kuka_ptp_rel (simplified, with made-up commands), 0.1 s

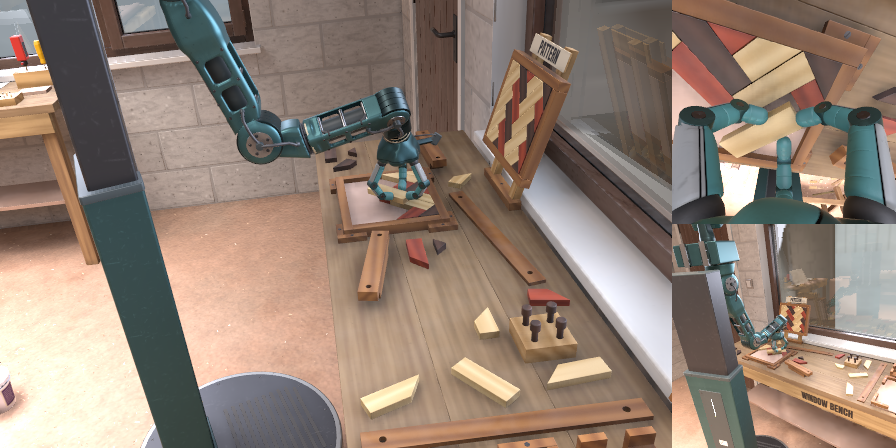R joints 19 12 92 38 -91 110, 465 -66 853, 0 -1 -100, -56 -83 1, 36, tips 0 -29 136, 20 12 136, -22 13 137. Torso joints 748. Base. Camera -100 -1170 1479, 30 82 -48, 92 -39 -10

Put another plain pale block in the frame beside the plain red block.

PTP_REL {A1 -0.37, A2 -0.30, A3 -0.34, A4 -0.74, A5 0.89, A6 -0.39}
GRIP(20.3)
SET_index({index_x -1.0, index_y -1.0, index_z -0.9})
SET_middle({middle_x -0.1, middle_y 0.0, middle_z 1.0})
